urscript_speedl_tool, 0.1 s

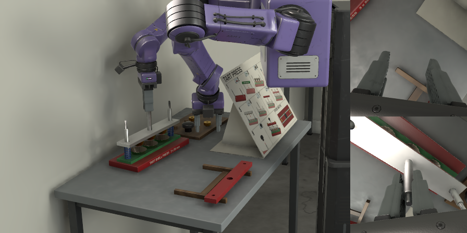R -109 552 1847, -1 100 0, -20 0 98, 15. L 81 590 1735, 0 91 42, 100 0 -2, 54. Base. Camera 723, -1 30 95, 100 4 0

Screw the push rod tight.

speedl(in_tool([0.000, 0.000, 0.000, 0.00, 0.00, 2.03]), a=5) # right
rq_move(254) # right
speedl(in_tool([0.000, 0.000, 0.000, 0.00, 0.00, 0.00]), a=5) # left
rq_move(109) # left
set_base([0.000, 0.000, 0.00])
